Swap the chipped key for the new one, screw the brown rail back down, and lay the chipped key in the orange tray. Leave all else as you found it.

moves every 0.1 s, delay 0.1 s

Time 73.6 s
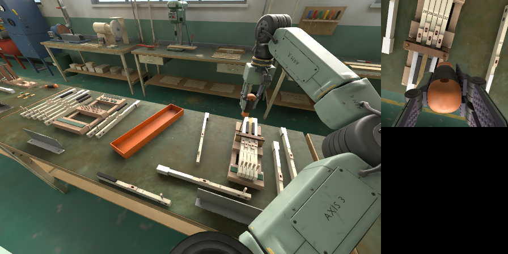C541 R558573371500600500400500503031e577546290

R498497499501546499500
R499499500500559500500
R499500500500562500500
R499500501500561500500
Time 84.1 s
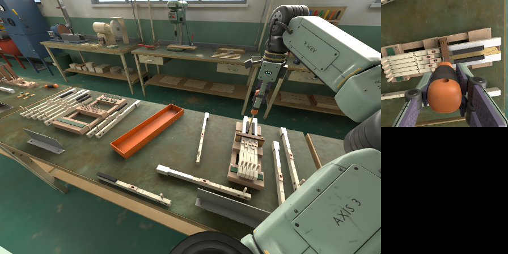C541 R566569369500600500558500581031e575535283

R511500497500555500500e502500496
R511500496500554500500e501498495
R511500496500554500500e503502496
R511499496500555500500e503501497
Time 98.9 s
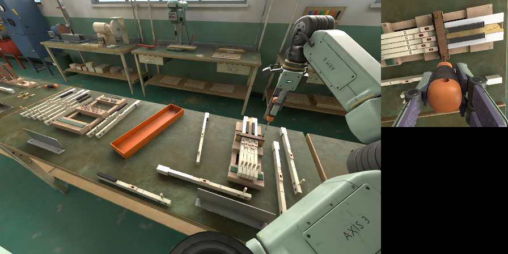C541 R582574364500600500539500592031e582546280

R500502498500439500500
R501502498500438500500e502503499
R501502498500438500500e501499497
R501502498500437500500
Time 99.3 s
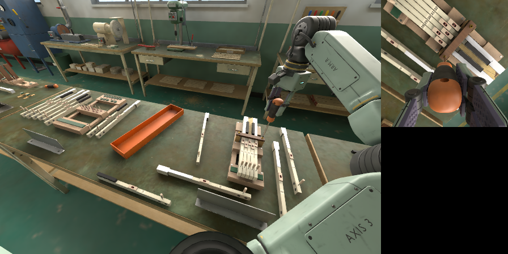C541 R582574363500600500454500589031e583546279

R502502499500438500500
R502501499500441500500
R501499500500462500500
R500496501500489500500
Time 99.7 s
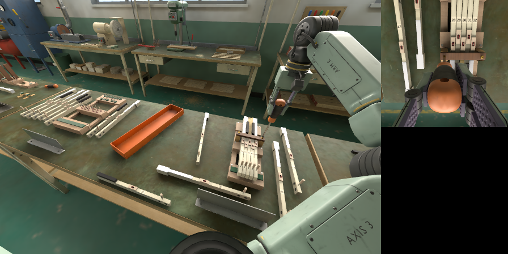C541 R582574362500600500404500526031e583548279

R499495501500521500500
R498497501500546500500
R498499501500559500500
R499500502500561501500e496488498
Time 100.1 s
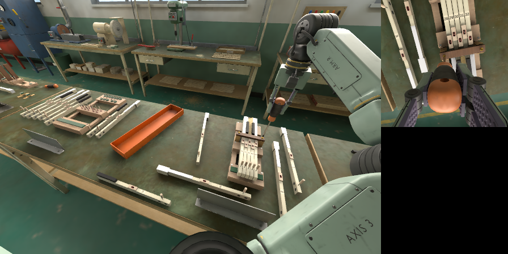C541 R582572363500600500421500561031e583546279

R500499502500560501500
R499499502500561500500
R499500502500562500500
R500500503500562500500e497494500
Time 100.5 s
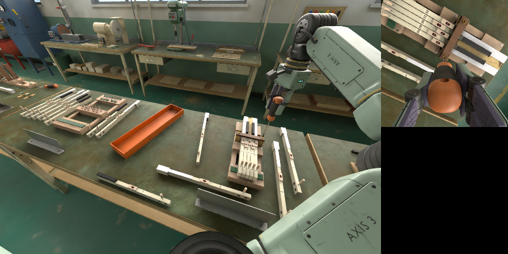C541 R581572363500600500496500600031e581542278

R501500502500561500500
R501499502500562500500
R502499502500561500500
R502499501500561500500
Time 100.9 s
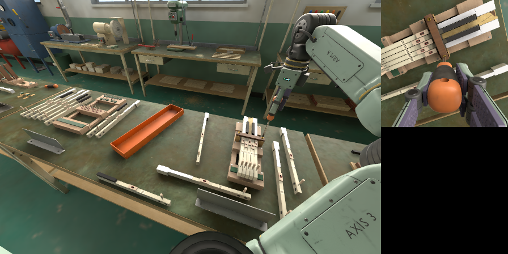C541 R582572364500600500575500566031e579539278

R502500501500560500500
R502500500500561500500e497494498
R502500500500560500500e501502500
R503500499500561500500
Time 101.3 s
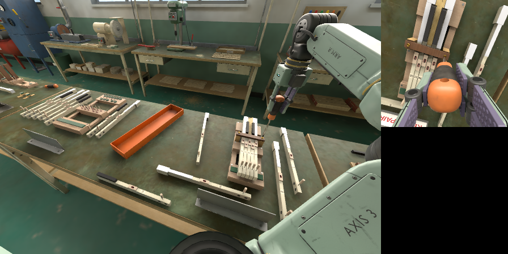C541 R583572365500600500599500486031e578535278

R502500499500561500500e501501499
R501499498500561500500
R501500498500561500500e500498498
R501500497500561500500
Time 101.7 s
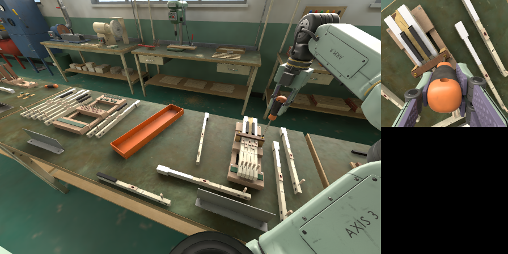C541 R584572364500600500552500415031e578535277

R500500497500561500500e503504499
R499500497500556500500
R501503498500537501500
R501505499
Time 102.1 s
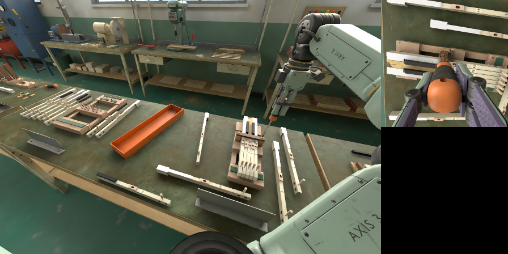C541 R583573363500600501473501404031e578535276

R500504500500503500500
hold
R499502501
hold
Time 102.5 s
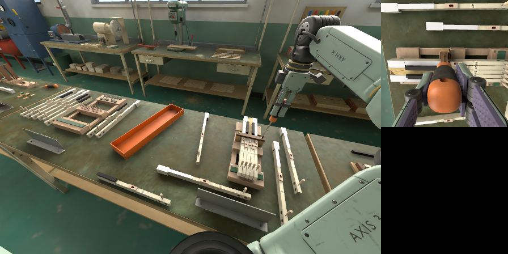C541 R584574363500600501467501406031e578535275

R501502501500495501500
R501502501500475501500
R500502502500453500500
R500502503500442500500
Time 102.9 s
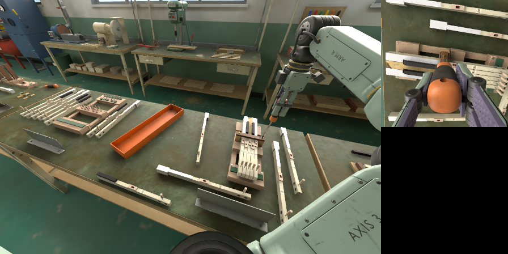C541 R584574363500600500489500401031e579536276

R499502503500439500500
R500502503500438501500
R498502503500437500500
R497502502500439500500
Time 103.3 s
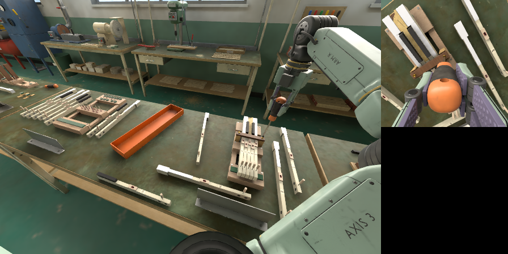C541 R584574364500600500569500427031e580540279

R497502500501438500500
R498502500501439501500
R498502500500439501500
R499502500500439501500
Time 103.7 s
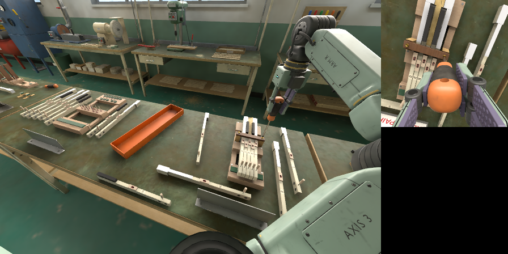C541 R582573365501600500600499507031e581544280

R499502500500439501500
R499502499500439501500e501501499
R498502499500439500500
R498502498500439500500
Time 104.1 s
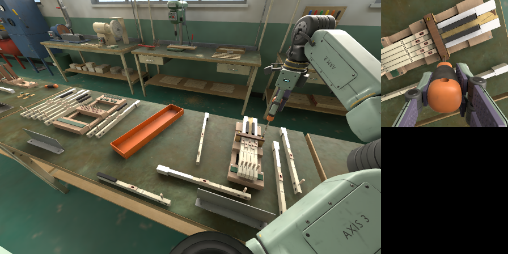C541 R582573364500600500560500580031e582546281

R499502498500437500500e501499497
R501502498500437501500
R500502498500439500500e502501497
R501502498500439500500
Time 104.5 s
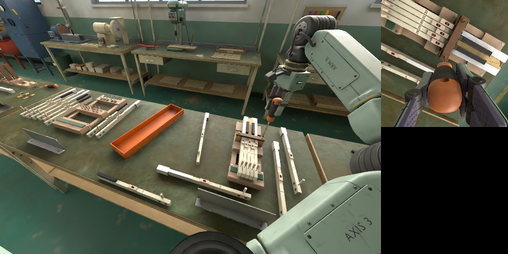C541 R582573363500600500476500597031e582546280

R501502498500438500500e501498495
R503502499500439501500
R502501499500442500500
R501499500500463500500
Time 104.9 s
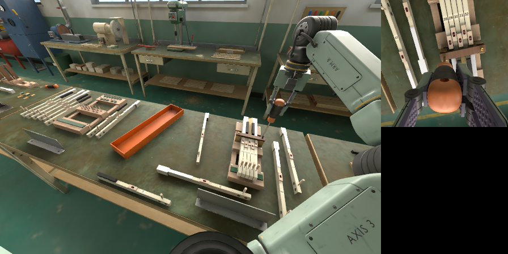C541 R582574362500600500410500544031e583546279

R500496501500488500500
R499495501500521500500
R498496500501546500500
R499499501500558500500e496488495
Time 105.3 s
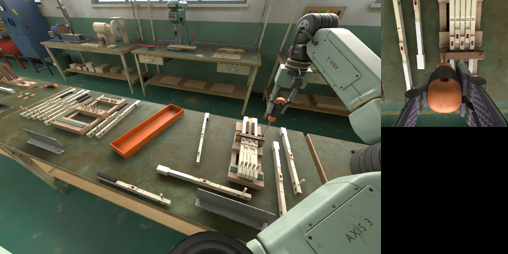C541 R582572363500600500410500544031e582546279

R498500502500560500500
R498499503500560500500
R499499503500560500500
R502500502500561501500e498496500
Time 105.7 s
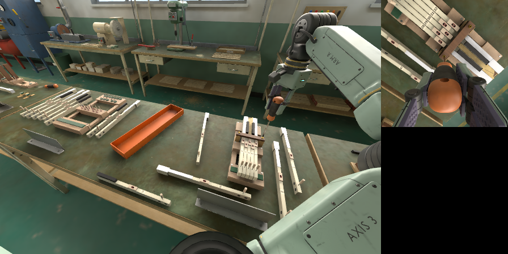C541 R581572363500600500476500597031e581541278

R501500503500562500500
R501500502500561500500
R501499502500560500500
R502500501500561500500
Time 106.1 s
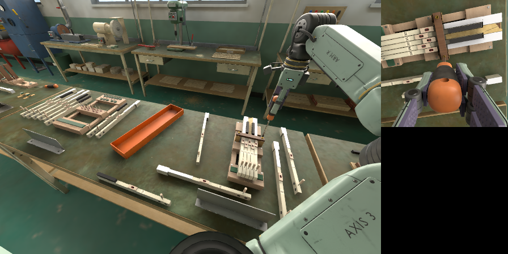C541 R582572364500600500560500580031e579539278

R502500501500560500500
R502500500500560500500e498495499
R503499500500561500500e500500500
R503500500500560500500
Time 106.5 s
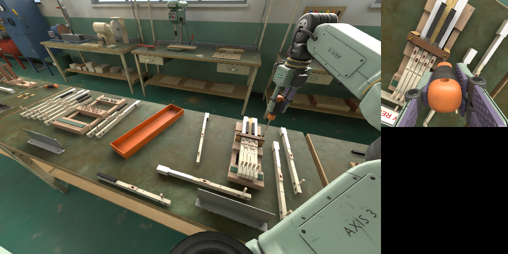C541 R583572365500600500600500505031e578535278

R502500499500560500500e501501500
R502499498500560500500
R501500498500562500500e501500499
R501499499499561500500e500501500
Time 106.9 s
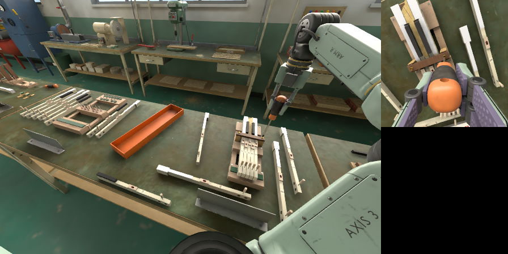C541 R584572364500600501568500427031e578535277

R500500499499561500500e501503500
R500500497500561500500
R500501497500558500500e502501497
R500502498500536500500
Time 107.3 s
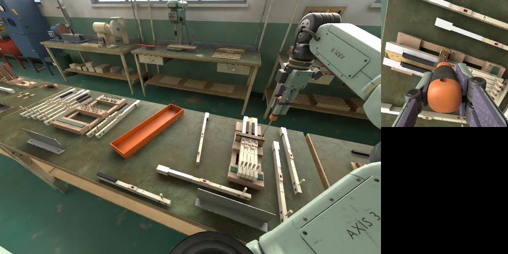C541 R584572363500600500487500401031e578535276

R500506499500514500500e505508500
R500505499e504505500
Re502502500
hold
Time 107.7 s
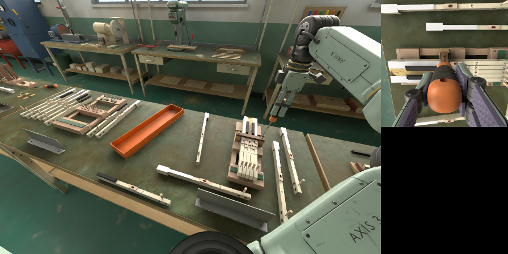C541 R584574363501600500466501406031e579537276

hold
R501502501500475501500
R502502503500451501500
R500502503500440500500
R499502504500438500500
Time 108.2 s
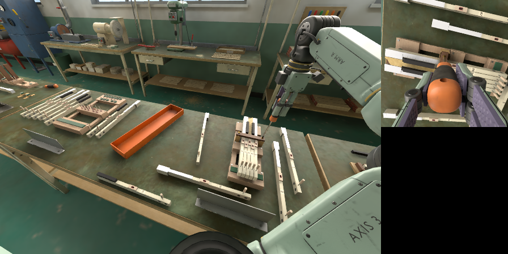C541 R584574363500600500498500400031e580539277

R498502503500437500500
R498502503500438500500
R497502502500438500500
R498502502500438501500
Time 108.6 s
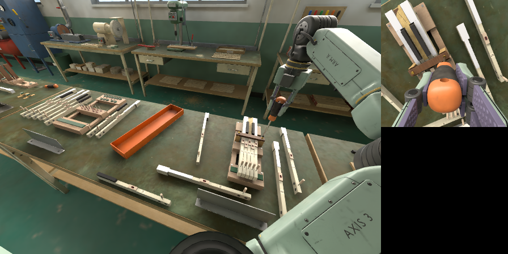C541 R583574365500600500576499435031e581542280

R498502501500437501500
R498502500500437501500
R497502498501437500500
R496502499500437500500e501500497
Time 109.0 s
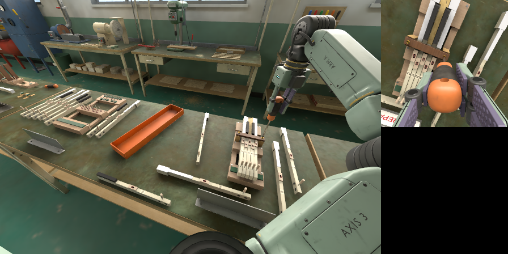C541 R583573365500600500599500516031e581546281

R499502499500439501500e500498497
R499502498500437501500
R500502498500439501500e501499497
R499502498500438500500
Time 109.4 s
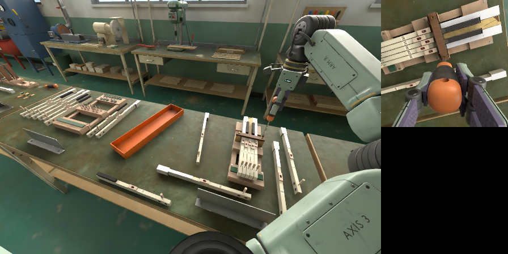C541 R582573364500600500550500587031e582546280

R500502498500439500500
R501502498500438500500
R501502498500438500500e501497496
R501502498500439500500
